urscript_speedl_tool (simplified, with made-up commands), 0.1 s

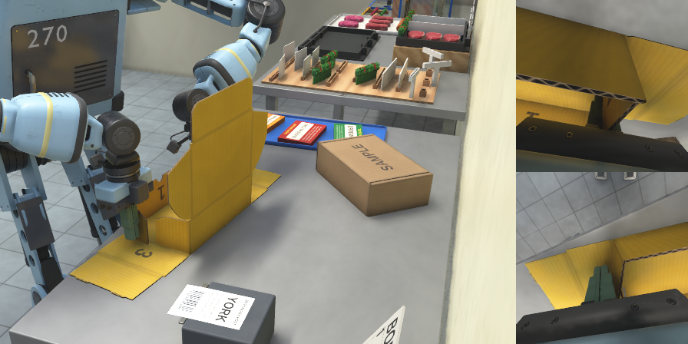R -236 628 1006, 7 100 -4, 49 0 87, 0. L -62 641 1216, 36 91 -20, 49 -1 87, 3. Base. Camera 659, 1 44 90, 100 -2 0

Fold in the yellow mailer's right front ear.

right: speedl(in_tool([0.022, 0.184, 0.009, -0.04, 0.34, 0.00]), a=5)
right: rq_move(243)
left: speedl(in_tool([0.000, 0.000, 0.000, 0.00, 0.00, 0.00]), a=5)
left: rq_move(245)
set_base([0.000, 0.000, 0.00])
